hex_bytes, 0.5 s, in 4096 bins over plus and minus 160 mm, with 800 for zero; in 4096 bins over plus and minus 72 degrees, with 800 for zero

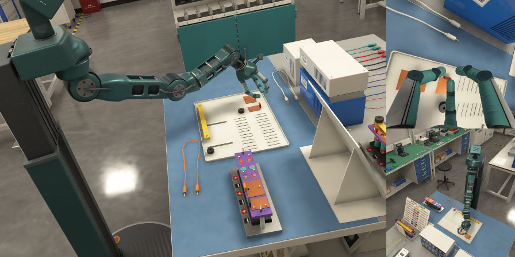R 157 807 1364, 47 87 -17, -12 -13 -99, 25, tips 0 -20 152, 18 10 152, -18 10 152. Base. Camera 880, -10 57 82, 98 18 0

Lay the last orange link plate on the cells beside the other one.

6DA53D7968D8711A01D50800800800800800800800800800800800800
